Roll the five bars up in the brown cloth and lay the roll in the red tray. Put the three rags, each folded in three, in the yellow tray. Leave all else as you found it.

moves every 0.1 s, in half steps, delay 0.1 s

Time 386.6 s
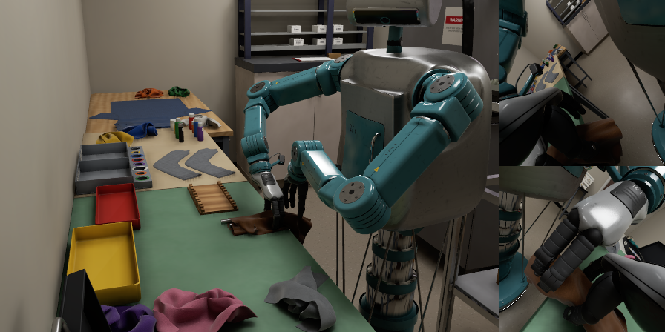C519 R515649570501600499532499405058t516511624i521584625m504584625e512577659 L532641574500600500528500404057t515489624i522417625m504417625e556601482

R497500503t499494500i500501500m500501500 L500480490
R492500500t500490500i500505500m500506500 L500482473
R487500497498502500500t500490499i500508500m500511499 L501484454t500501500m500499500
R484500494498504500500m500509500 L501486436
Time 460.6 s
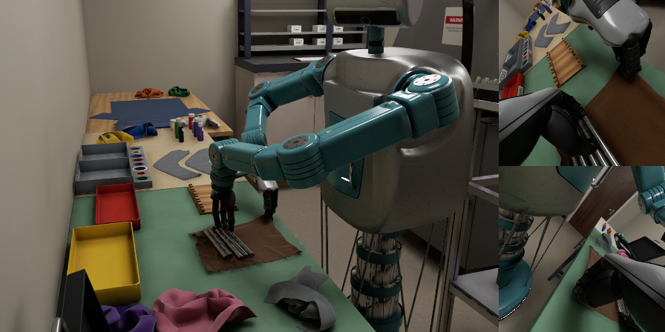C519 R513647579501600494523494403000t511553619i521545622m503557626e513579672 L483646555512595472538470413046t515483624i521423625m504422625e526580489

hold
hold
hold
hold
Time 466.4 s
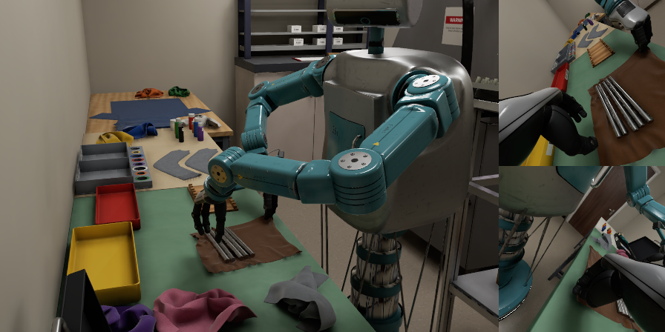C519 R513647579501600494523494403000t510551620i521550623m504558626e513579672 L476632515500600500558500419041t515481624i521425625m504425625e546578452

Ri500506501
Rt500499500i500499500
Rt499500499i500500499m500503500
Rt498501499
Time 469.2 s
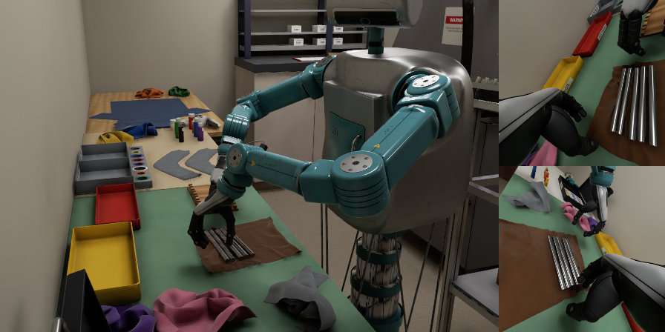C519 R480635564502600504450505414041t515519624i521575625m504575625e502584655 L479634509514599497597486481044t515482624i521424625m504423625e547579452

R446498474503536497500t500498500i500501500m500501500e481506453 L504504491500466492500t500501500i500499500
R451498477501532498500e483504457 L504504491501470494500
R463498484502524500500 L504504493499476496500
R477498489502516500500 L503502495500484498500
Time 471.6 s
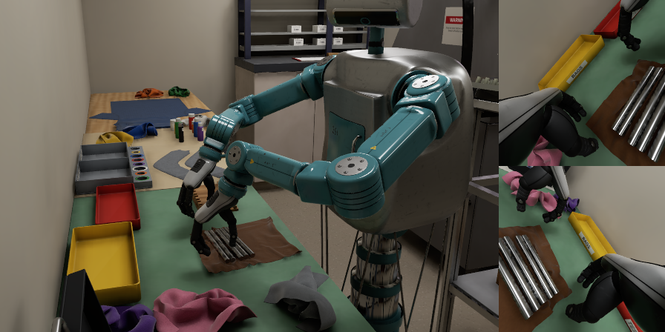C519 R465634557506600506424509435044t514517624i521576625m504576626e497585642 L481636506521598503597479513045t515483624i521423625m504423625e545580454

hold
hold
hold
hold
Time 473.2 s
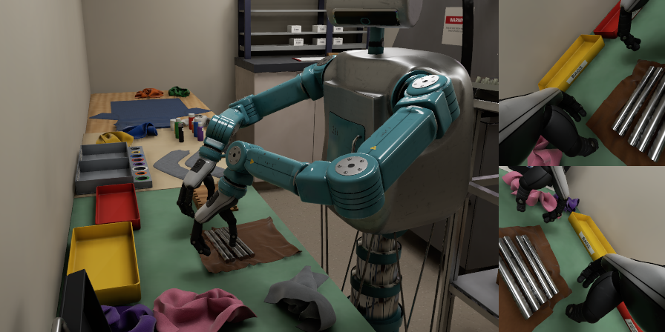C519 R465634557506600506424509435044t514517624i521576625m504576626e497585642 L481636506521598503597479513045t515483624i521423625m504423625e545580454

hold
hold
hold
R502504500501502498500 L500504500
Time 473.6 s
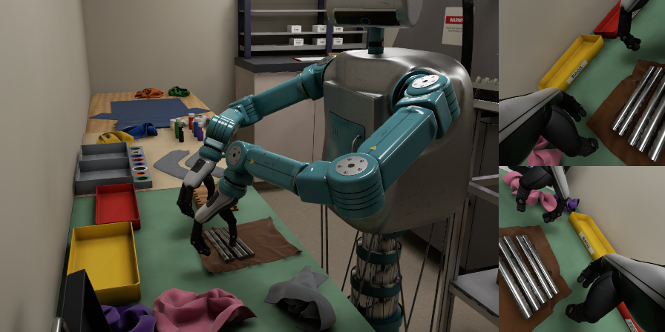C519 R465634557506600506424509435044t514517624i521576625m504576626e497585642 L481636506521598503597479513045t515483624i521423625m504423625e545580454

R503510497503504495500i500501500m500501500 L500508502501498498500
R506520492508510490500 L500518502501496494500
R507530488513514485500 L502526501502494489500
R509536486514516482500 L504532501502494489500
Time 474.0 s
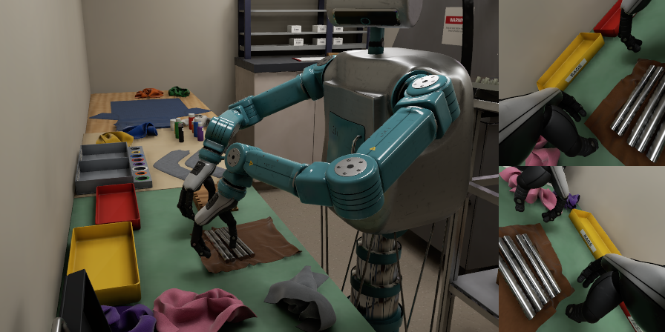C519 R466637556511599508422514439045t514517624i521577625m504577626e496586639 L481637506523597503596477514045t515483624i521423625m504423625e545581455

R509536486512516483500 L502532501502494489500
R508532490509510486500 L503528503502494493500
R503524495506506490500 L502522501501496496500
R501518498 L500518500
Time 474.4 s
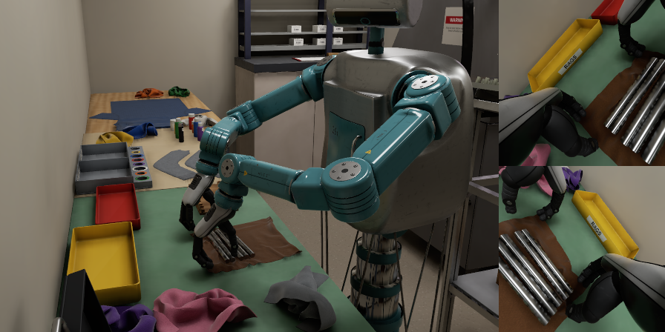C519 R469644554524596515419529449045t514517624i521577625m504577626e495588630 L482644507530595506594470518045t515483624i521423625m504423625e544584458

R500514500 L500514500
R500510500 L500510500
R498506500 L500508500
R494506501 L498508499
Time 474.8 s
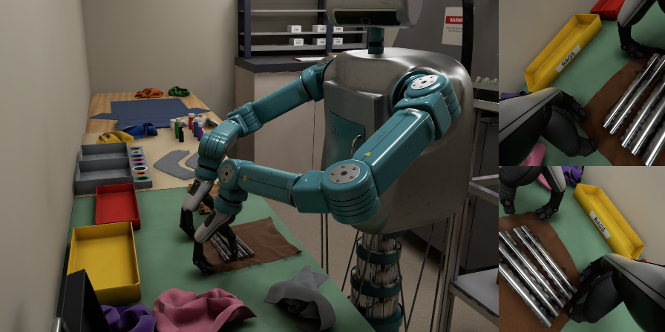C519 R469647554526595516419531450045t514517624i521577625m504577625e496589629 L482647507530595506593469519045t515483624i521424625m504423625e544585459

R490506502i500501501 L496508499
R488506503i500502501m500502500 L495506497i500497500
R486506501i500503501 L493506496m500499501
R482506502i500505500m500503500 L491506496i500494501m500498501
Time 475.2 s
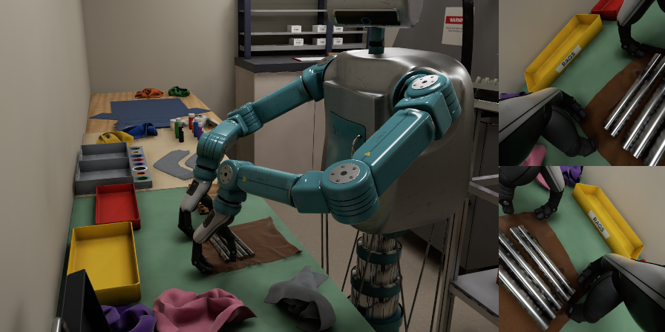C519 R467647554526595516419530450043t514517624i521574625m504576625e496589628 L481647507530595506593470519043t515483624i521426625m504424625e544585459

R482504502i500506501m500503501 L491506496
R482504504i499507501m500503501 L491506496i501493501m500497501
R482504504i499507501m500503501 L493506496m500497501
R482506504 L493506496i501493501m500496501
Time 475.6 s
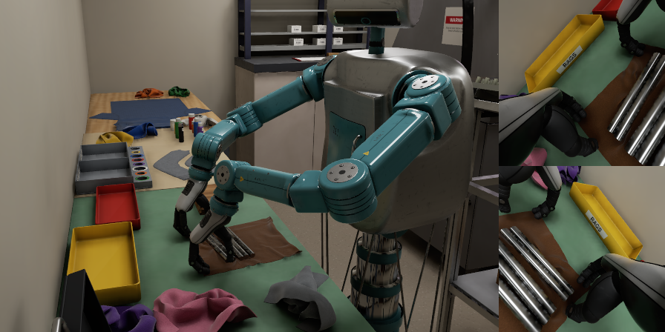C519 R464647554526595516419530450044t514517624i521575625m504577625e495588628 L479647506530595506593470519043t515483624i521426625m504424625e543585460

R480506503i500507500 L490506494i500493501
R481506505i500508500 L490508494i500493501
R482506504 L491508496i500493500m500497500
R482506504 L491508496
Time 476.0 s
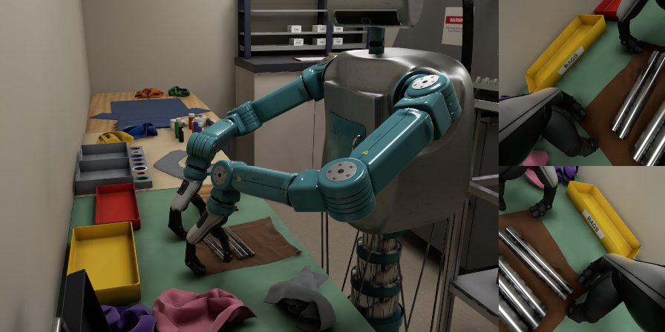C519 R461647554526595516419530450045t514517624i521576625m504577625e495588627 L477647505530595506593470519045t515483624i521424625m504423626e542585460

R482506502 L490508494i500492500
R480508503m499502501 L492508494
R482508504 L492508494i500493501
R482506504i500506501 L490508494
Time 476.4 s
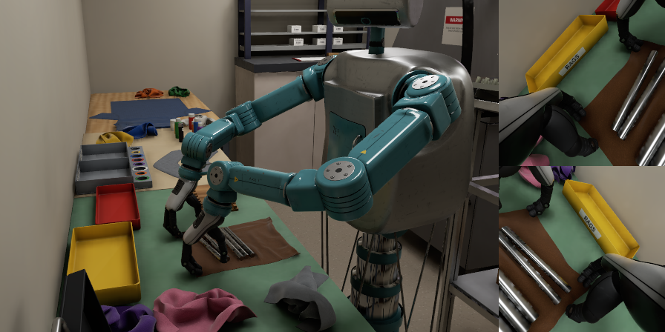C519 R457647554526595516419530449046t514517624i521577625m504578625e495587626 L475647505530595506593470519046t515483624i521423625m504422625e542585461

R481506505m500502501 L490508494
R479508505502502500500 L490508494m499499501
R481508505 L492508494
R485508506 L494508493
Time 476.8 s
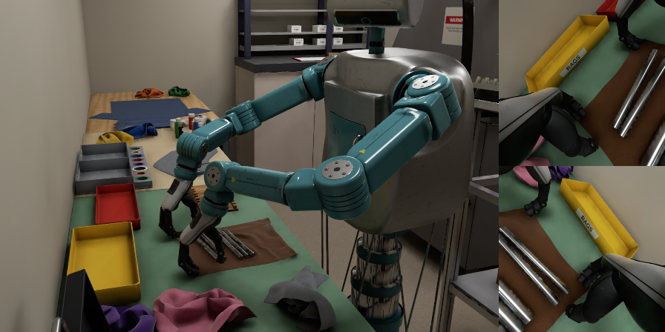C519 R454647554526595515419530449046t514517624i521577626m504578626e494587624 L474646504530595506593470519046t515483624i521423625m504422625e541584462

Lm500499500
Rm500501500
hold
hold
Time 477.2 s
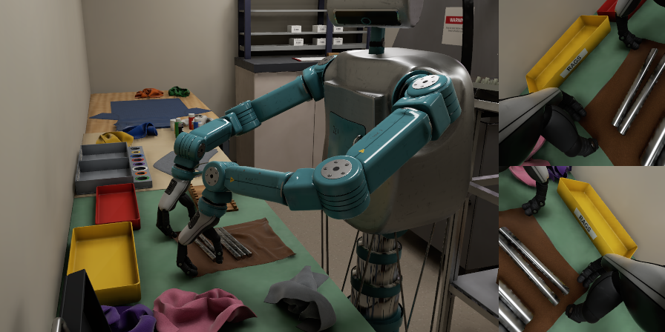C519 R453646554526595515419530450046t514517624i521577626m504578626e494586624 L473646504529595507594470518046t515483624i521423626m504422626e540584462

R495502505502500500500t501503500i500501500m500498500 Lm500499500
R493496504500498502500t501505500i500497500 Lm500501500
R492490500499496504500t501515498i499489498m500495499
R495486495497496505500t501518496i499486497m500493498 Li499493500
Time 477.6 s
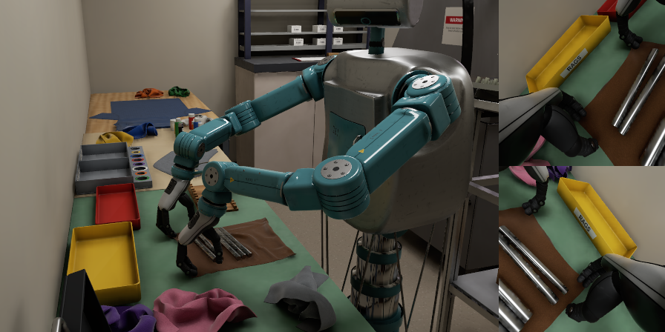C519 R453646555525596516419530449043t515519624i521577626m504576625e494586624 L473646504529595506594470519046t515483624i521423626m504422625e540584462

R500492490t500499500i500499500m500498500 L501508498
R501498485497498505500t500498502i500499502m500496501
R502502483497500505500m500497501
R504504483497500505500t500501501i500496500m500495500
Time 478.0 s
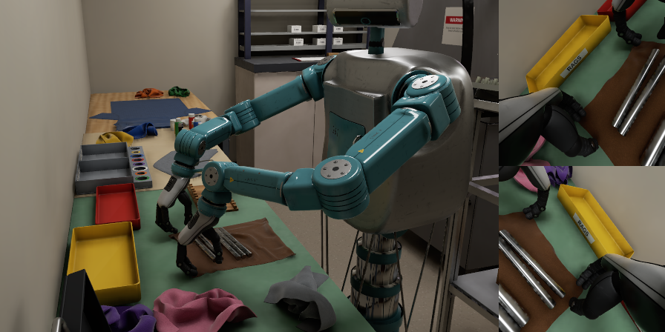C519 R452644553521597514420526446029t515527623i521569625m504572625e494586624 L473647504530595506593470519046t515483624i521423625m504423625e540584462

R504502483497500505500t500503500i500496500m500495500e499498494
R504502483497500503500t500505500i500494500m500495500 Li500494501
R502502483497500503500m500495500
R504504483497500505500t500504500i500495500m500495500
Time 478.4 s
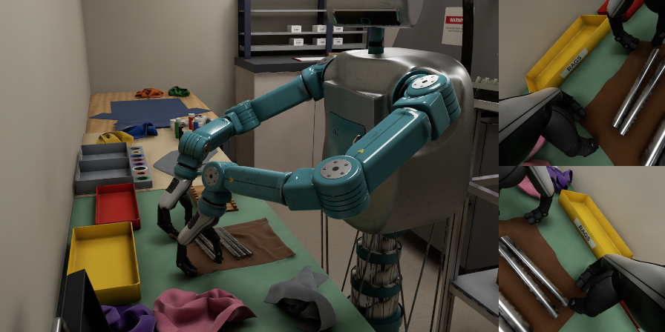C519 R453645549518598512419522446021t515529624i521564626m504566625e494586623 L473647504530595506593470519046t515483624i521422625m504423625e540584462

R504502483497500505500t500504500m500495500
R504502483497500505500t500507498i500493498m500498499
R502502483497500505500t501517495i500487496m500495498
R502504483497500505500t499503500i500498500m500496500 Li501494500
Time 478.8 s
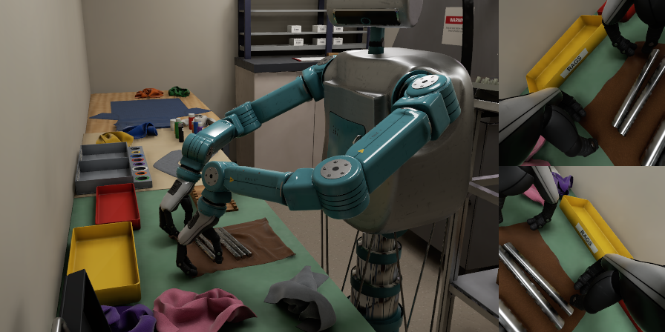C519 R454645546515598510418518446009t516535624i521558626m504560625e494587622 L473646504529595506594470519046t515483624i521423626m504423625e540584462

R502506489t500505499i500497499m500498500
R501510496499500502500t500495502i500503501m500501501
R500512500499500502500t501500500i500499500m499500500
R500514502499500502500t501508497i500495498m500497499
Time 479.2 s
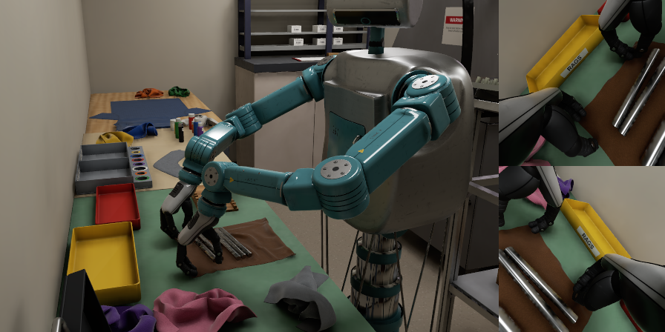C519 R454646543512599508418515445000t515541623i521553624m504557625e495588621 L473647504529595506593470519045t515483624i521423625m504423625e540584462

R500514500499500502500t500498501i500502501m500499501
R498512500499500502500m500500501
R498506500499500502500i500503501 Li500494501
Rt500496500i500505500m500503500
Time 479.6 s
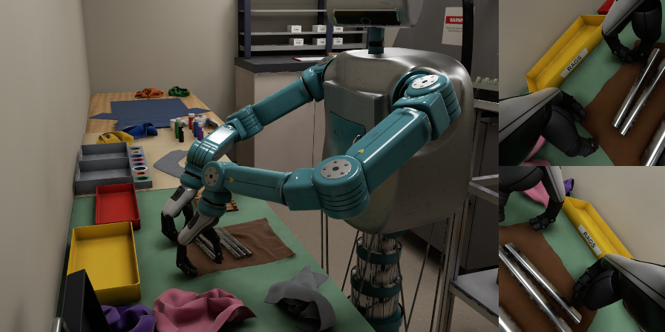C519 R454649543510599507417512445000t515540624i521554625m504556625e496590621 L473647504529595506593470519046t515483624i521423625m504423625e540584462

R500506502t500497500i500506500m500504500
R503504503i500506501
R505504503t500496500i500508501m500506501
R505504503t500496500i500509501m500506501
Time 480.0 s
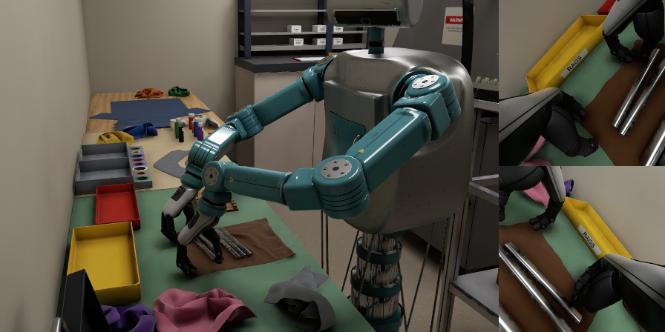C519 R454649543510599507417512445007t515536624i521557624m504558625e496590622 L473646504529595506593470519046t515483624i521423626m504423625e540584462

R503504503t500495500i500510501m500507501 Li500494500
R503504503t500495501i501509502m500507501
R503504505t500494500i501509501m500507500
R503506505t500494500i501509501m500507500
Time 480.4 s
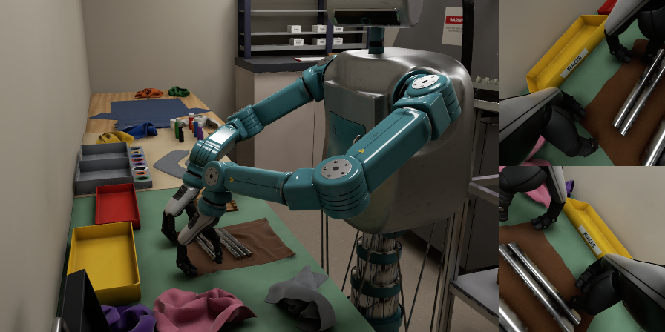C519 R455648544510599506417512445018t515531624i521564625m504564625e496590623 L473646504529595506593470519046t515483624i521423625m504423625e540584462

R503506503t500493500i500509501m500507500
R503506503t500493500i500510501m500506501
R503506503t500493500i500510501m500506501
R503506503t500492500i500511501m500506501
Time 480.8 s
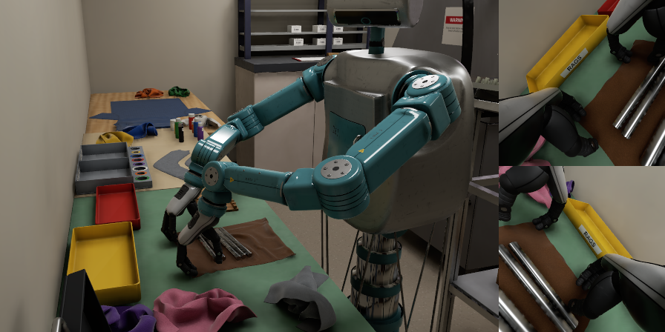C519 R456648545509599506417511445030t515525624i521569625m504571625e496590624 L473646504529595506593470519046t515483624i521422625m504423625e540584462

R503506505
R503506505t500493500i500510500m500506500 Li499495501
Ri500509500
R503506503t500494500i500510500m500506500
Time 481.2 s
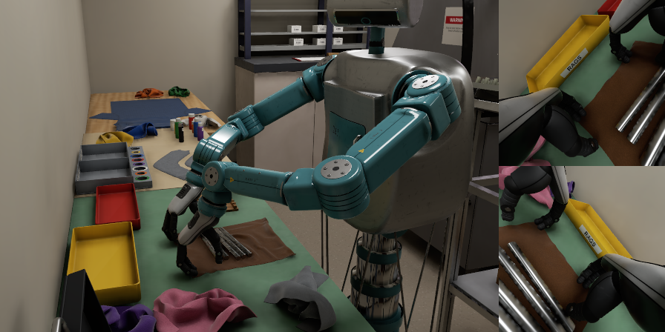C519 R457648545509599506417511445043t515518624i521575625m504576625e496591625 L473646504529595506593470519046t515483624i521422625m504423625e540584462

R503506505
Rt500497500 Li500495500
R501506504i500505500m500501501
Rt500499500i500504500m500500501
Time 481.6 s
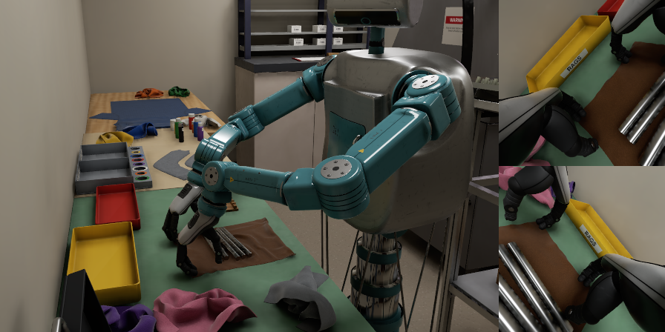C519 R458648546509599506417511445051t515514624i521580625m504580625e497591626 L473646504529595506594470519046t515483624i521423626m504423625e540584462

Rt500500501i500503500m500499501
Ri500501500m500498500
Rt500501500m500498500 Li501495500
Rt500501500i500499500m500498500
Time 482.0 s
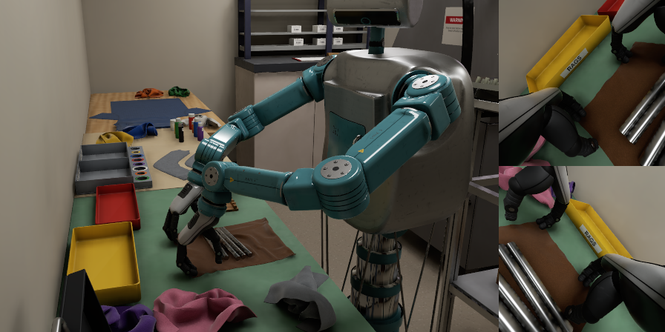C519 R458648546509599506417511445051t515515625i521581625m504579625e497591626 L473646504529595506594470519046t515483624i521423625m504423625e540584462

Rt500502500m500498500
Ri500498500m500498500
Li500495501
R498498500t500501500i501498501
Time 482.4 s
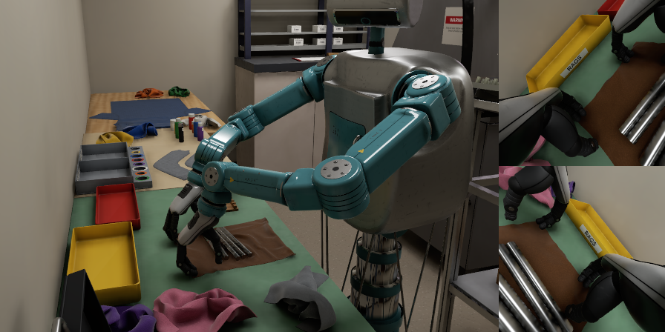C519 R458648546509599506417511445047t515516625i521579625m504577625e497591626 L473647504530595506593470519045t515483624i521423625m504423625e540584462

R498488500i501498501
R496478499
R496474499i499498500
R499480504498490500500t500502500i499497499m500499500
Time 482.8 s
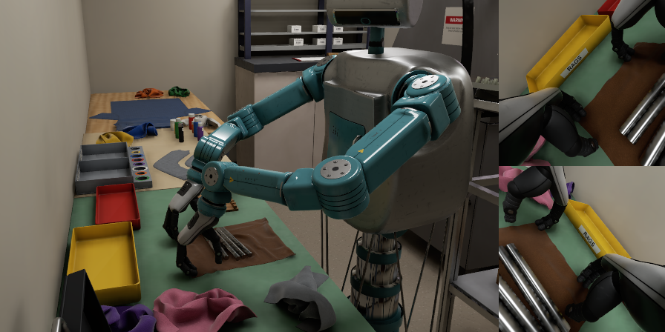C519 R458645546510599507417512445045t515517625i522577626m504576625e496590626 L473647504529595506593470519045t515483624i521423625m504423625e540584462

R503490512497476503500t500507499i499494499m500498500
R504496518497468505500t500502500i500498500m500499500e498486535
R506500517497464505500t500507499i500494500m500497500
R504498518495464503500t500501500i500499500
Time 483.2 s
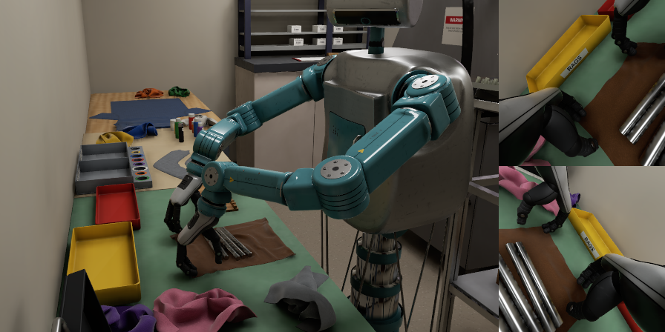C519 R458642548507600506426509433037t515521624i521572625m504575625e495588631 L473646504529595506593470519045t515483624i521423625m504423625e540584462

R505500519495464503500t500504499i500497499 Li499495501
R505500519495464503500t500510498i500493498m500496499
R504500518495464503500t500499500i500499500m500499500
R504498518494464501500t500505500i500496500m500498500 Li500494500
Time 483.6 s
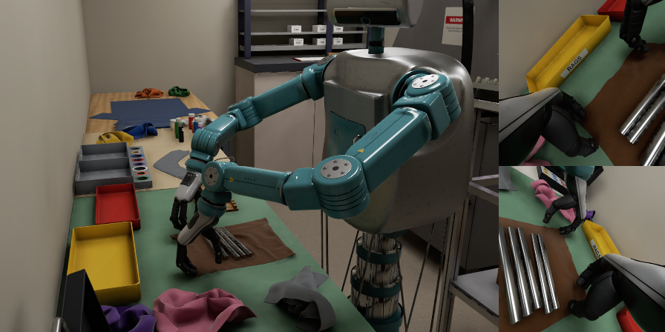C519 R459642552502600504446504416029t515526623i521568624m504572625e496586638 L473646504529595506594470519045t515483624i521423626m504423625e540584462

R505498519494464501500t500497501i500502501
R505498519494464501500t500500501
R504500518492464502500t501508498i500495499m500496499
R502500518492464502500t500501500i500498500m500496500
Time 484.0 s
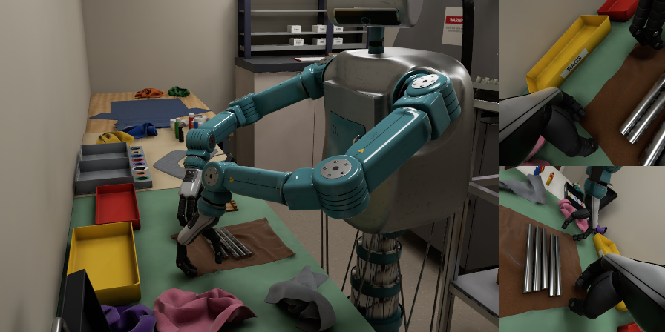C519 R461642556500600500471499404027t515527624i521567625m504570625e497584643 L473647504529595506594470519045t515483624i521423625m504423625e540584462

R504500518494462499500i500500501m500500501
R505498519494462499500t500506499i500497499m500498500 Li501494500
R505498519494464499500t499499501i500499500m500498500
R502500518494464499500t499501501i500497500m500495500
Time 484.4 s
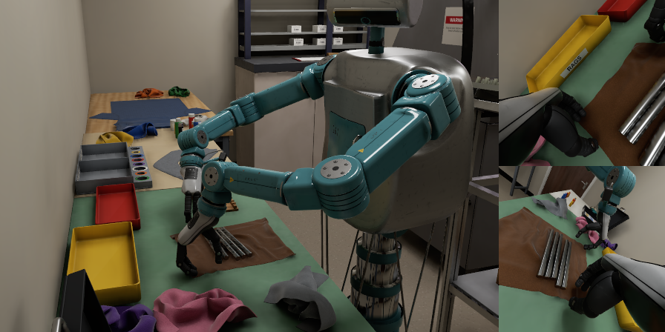C519 R462641560500600494498494400021t516530623i521565625m504568625e498584645 L473647504529595506593470519045t515483624i521423625m504423625e540584462

R502500518494464499500t500499500i500500501m500499500
R504500518494464499500t501511497i500493498m500497499
R504500518494464499500t500502500i500498500m500497500e492498485
R503500512496472499500t500504499i500497499m500498499 Li500495501
